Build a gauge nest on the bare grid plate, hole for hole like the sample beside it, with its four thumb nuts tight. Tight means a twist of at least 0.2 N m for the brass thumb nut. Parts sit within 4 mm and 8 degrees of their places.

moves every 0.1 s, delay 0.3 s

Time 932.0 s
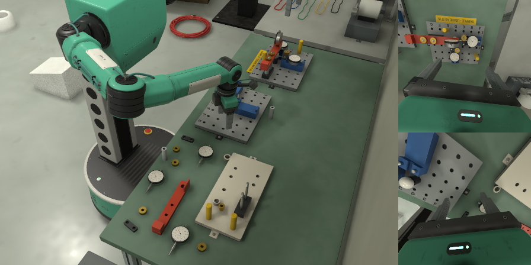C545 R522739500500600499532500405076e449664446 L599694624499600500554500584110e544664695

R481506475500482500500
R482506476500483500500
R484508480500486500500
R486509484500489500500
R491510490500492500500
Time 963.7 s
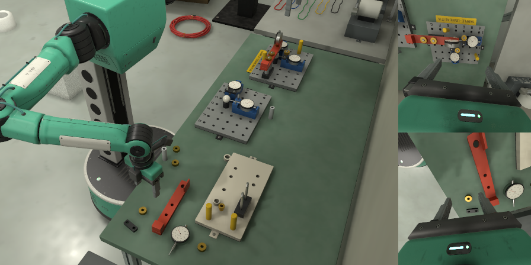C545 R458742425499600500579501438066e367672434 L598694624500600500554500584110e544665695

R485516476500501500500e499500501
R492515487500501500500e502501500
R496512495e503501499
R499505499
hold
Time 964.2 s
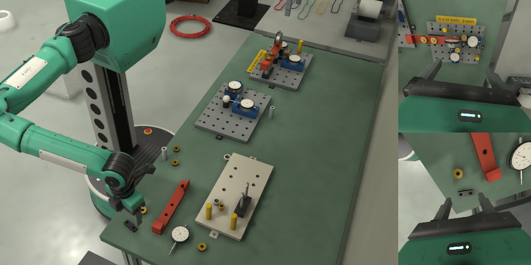C545 R446749406499600501577501436066e361673437 L598694623500600500554500584110e544665695

hold
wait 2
R500499501
R500499502
hold
hold
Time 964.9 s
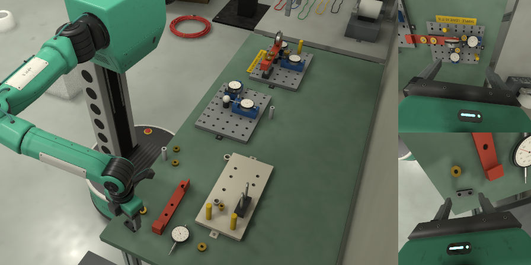C545 R446751405499600500577501436066e361673436 L598694623500600500554500584110e544665695

hold
R500505500
R500511500
R499514500
R498514500
R499510501
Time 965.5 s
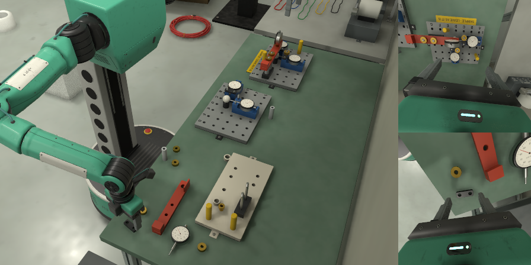C545 R446752406499600500577501436066e362673436 L598694624500600500554500584110e544665695

R500506501
R500503501
hold
hold
R499498500499500500470
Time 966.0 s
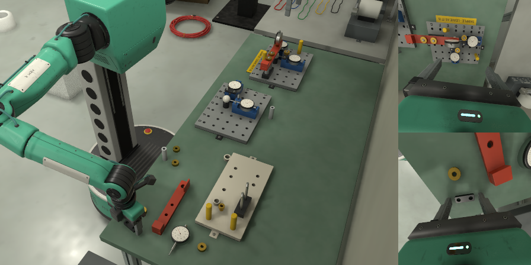C545 R446759406499600500577501436066e363674436 L598694623500600500554500584110e544665695

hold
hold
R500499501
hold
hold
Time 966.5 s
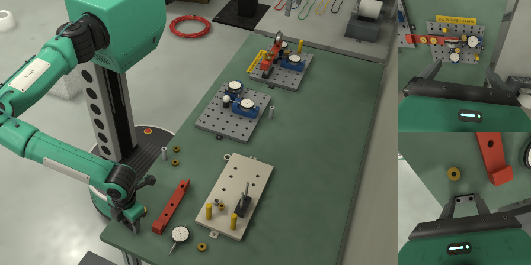C545 R446759406499600499577500436047e363674436 L598694623500600500554500584110e544665695

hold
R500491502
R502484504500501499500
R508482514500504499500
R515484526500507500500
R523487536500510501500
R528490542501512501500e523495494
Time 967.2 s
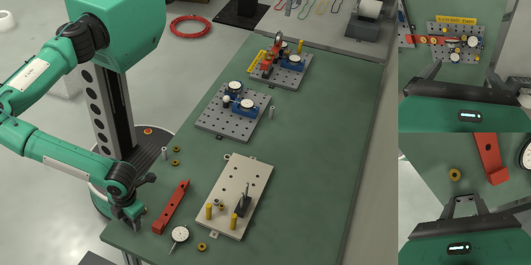C545 R447756406500600499576500435047e362674436 L599694623500600500554500584110e544665695

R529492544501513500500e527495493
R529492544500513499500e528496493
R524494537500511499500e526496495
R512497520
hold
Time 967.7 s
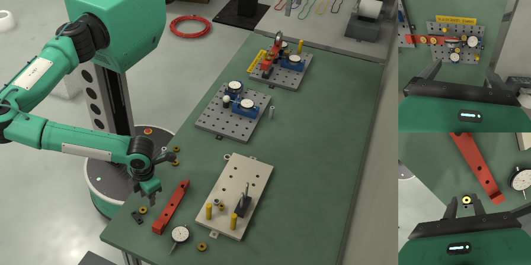C545 R460749425499600500562500422036e370672434 L599694624500600500554500584110e544665695

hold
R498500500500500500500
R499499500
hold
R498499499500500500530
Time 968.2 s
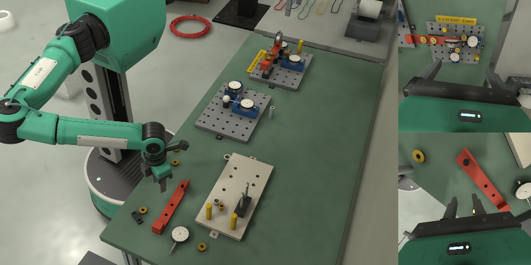C545 R467748435500600499554500416036e376671432 L599694624500600500554500584110e544665695

R495499495
R490499489500499500500
R484499480500498500500
R479499472500497500500
R476499468500497500500
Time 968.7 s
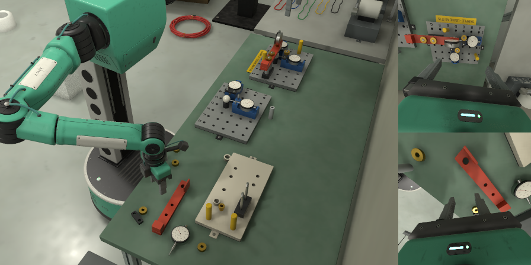C545 R466748434500600499554500416059e375671432 L599694624500600500554500584110e544665695

R476501468500497500500
R479503473500497500500
R484505480500498500500
R491507488500499500500
R496507495
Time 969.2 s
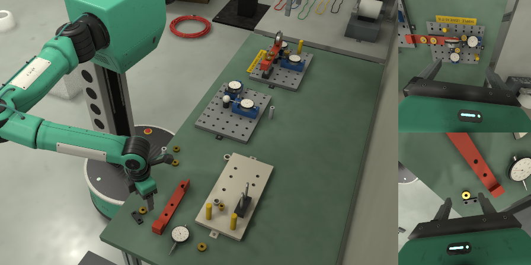C545 R455748419499600500558500419066e366673435 L598694624500600500554500584110e544665695

R498504499
hold
hold
R499504501500499500500
R499510501
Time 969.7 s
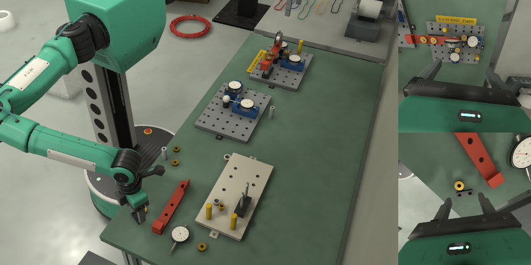C545 R451752413499600500560501420066e363674436 L599694623500600500554500584110e544665695

R499513500499499499500
R499513500499498499500
R499510501500499500500
R499506501
R500503500
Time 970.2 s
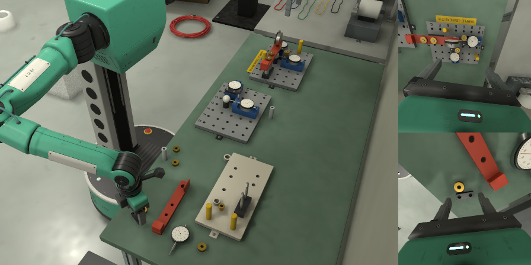C545 R450756413500600500561500421066e364674436 L599694623500600500554500584110e544665695

hold
hold
R499499501500500500470
hold
hold
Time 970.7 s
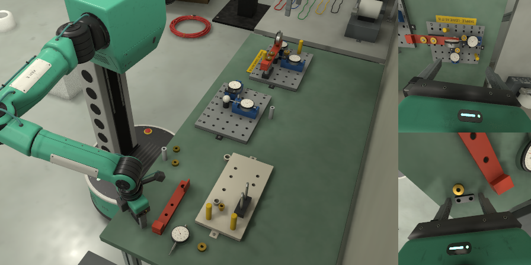C545 R450759413499600500562500421066e365675435 L599694623500600500554500584110e544665695

hold
hold
hold
R500491501
R502483504500501500500e500495499
R509481515500504500500e504494499
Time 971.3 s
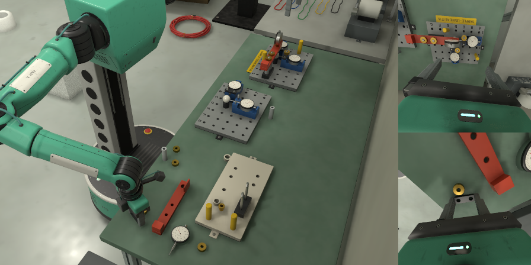C545 R450759413499600500562500421047e365675435 L599694624500600500554500584110e544665695

R517484527500507500500e512495496 Le501499498
R525487537500509500500e520497494
R528490542500511500500e526497493
R530492545500511500500e530495493 Le502502498
R530492545500511500500e533496493
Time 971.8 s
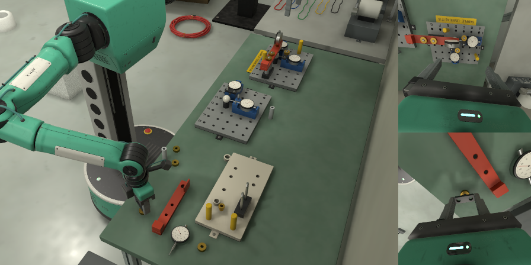C545 R456752421500600500556500417047e366673435 L598694624500600500554500584110e544664695

R530491545500512500500e535495494
R529491545500512500500e538494495
R529492545500512500500e542495497
R530492545501512499500e544495499
R530492545501511499500e547496502
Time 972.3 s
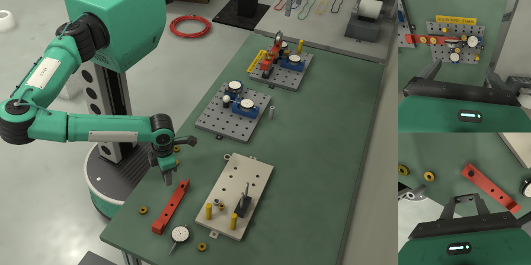C545 R473747445499600499536499407047e382671431 L599694624500600500554500584110e544665695

R530491545500511500500e547495503
R529492545500512500500e549497506
R530491545500512499500e551495510
R530492545500512499500e550495512
R530492544500511500500e550496515
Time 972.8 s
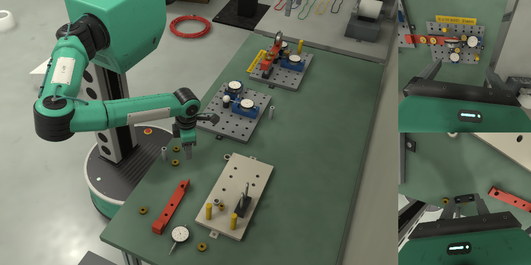C545 R491743470499600499514499401047e406668431 L599694624500600500554500584110e544665695

R529492544501511500500e549497518
R529492544501512500500e548498521
R529492544500512499500e547497524
R529492544500512499500
R529491544500511499500
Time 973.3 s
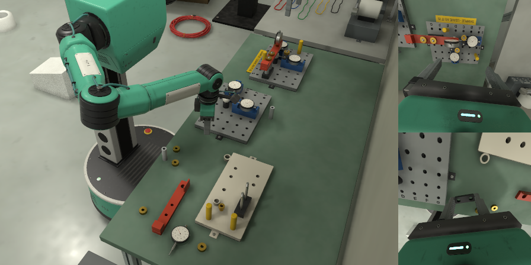C545 R509739495499600499492499400047e434665438 L599694624500600500554500584110e544665695

R529492544500511500500
R529492543500511500500
R527492540500511499500
R523495535500509499500
R518499528501507499500
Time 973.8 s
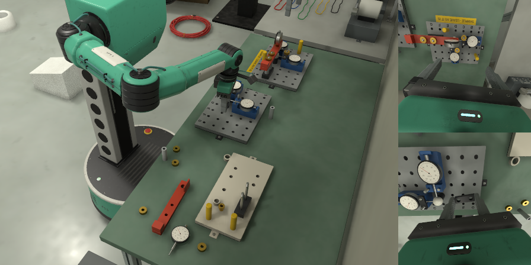C545 R526735519499600499470499405047e459663453 L599694624500600500554500584110e544665695

R511504517501505499500
R505507508
R500505503500501500500
hold
hold
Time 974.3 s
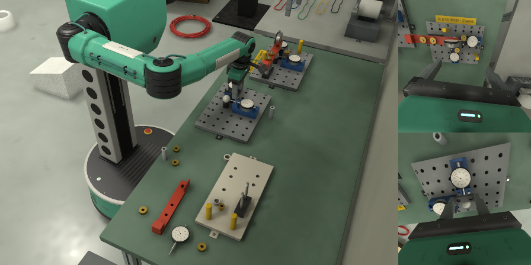C545 R537735534500600499457499410047e473664467 L599694624500600500554500584110e544665695

hold
hold
R499499499e500496501
R498499498e500496501
hold
hold
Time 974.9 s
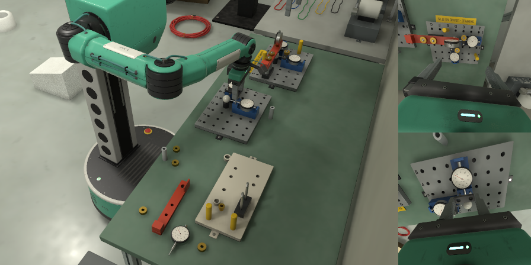C545 R537736535499600499456499410047e474665468 L599694624500600500554500584110e544665695

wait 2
R499501500
R498503500
R498504500
R499504500
R499504500
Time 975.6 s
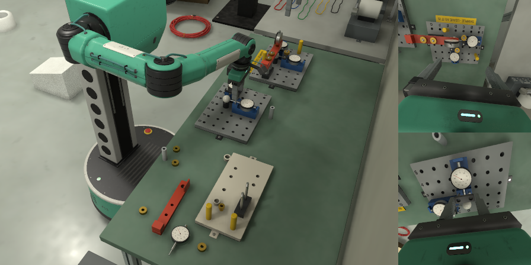C545 R537736534499600499456499410047e474664468 L599694624500600500554500584110e544665695

R498504500
R498504500
R499504500
R499504500
R499504499
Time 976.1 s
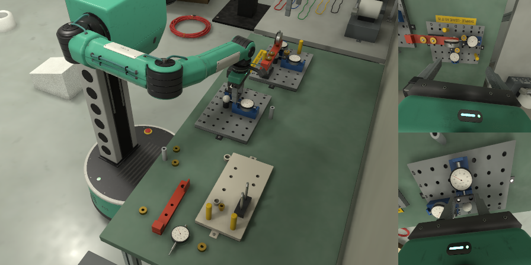C545 R537739535499600499456499410047e474665468 L599694624500600500554500584110e544665695

R499504499
R498504500500500499500
R498504500
R499503500
R499501500
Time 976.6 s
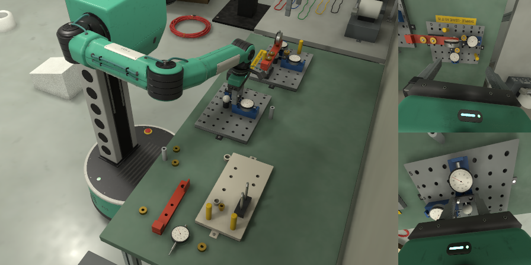C545 R537742534499600499456499410047e474667468 L599694624500600500554500584110e544665695

hold
hold
R498500499500500500510
R498500499500500500509
hold
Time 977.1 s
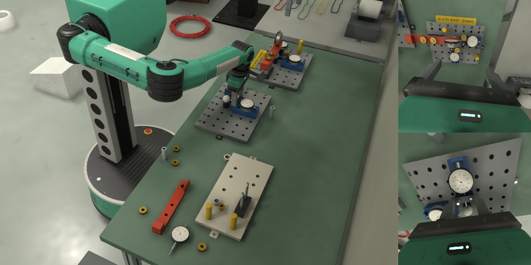C545 R537744535500600499456499410047e474668468 L599694624500600500554500584110e544665695

R499499500
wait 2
R499491500
R497483499500499500500
R492477494500497500500
R484475487500495500490
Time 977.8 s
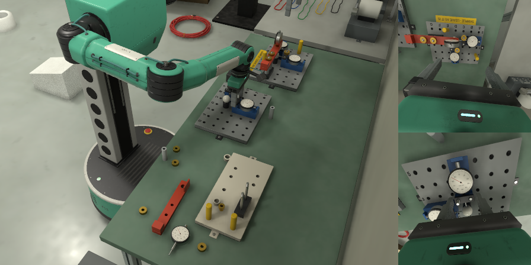C545 R537744534500600499456499410056e474668468 L599694624500600500554500584110e544665695

R474482477500491500500
R465492470500487500500
R462501467500485500500
R461506466500485500500
R461510467500485501500
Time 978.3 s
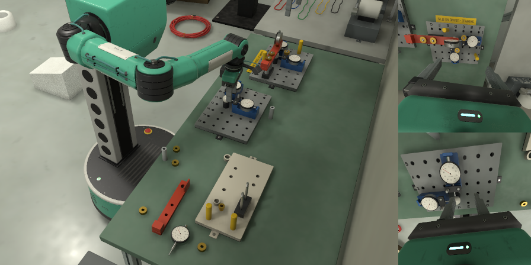C545 R528733527500600499467499406046e468662461 L599694624499600500554500584110e544665695

R462512467500485501500
R462512467500485500500e459505475
R461511467500486500500e458503478
R461511467500486500500
R462511468500485501500
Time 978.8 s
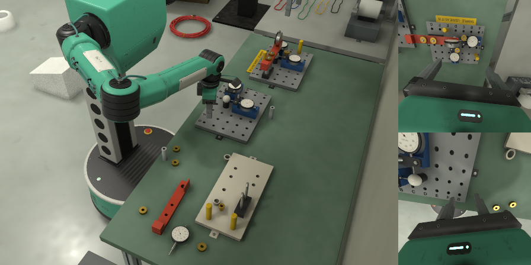C545 R507738509500600499495499400046e447664444 L599694624499600500554500584110e544665695

R464511468500486501500
R467511470500487500500
R471512475500489500500
R478512482500492500500e474504496
R487511490500496500500
